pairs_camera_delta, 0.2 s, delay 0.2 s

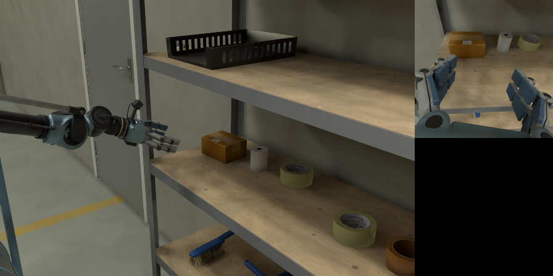R -129 1 1451, 80 20 57, 44 44 -78, 96. Camera 667, -1 -93 -36

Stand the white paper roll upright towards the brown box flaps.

position x=+97 y=+13 z=+11 rotation rx=-4.7 ry=+1.0 rz=+1.8
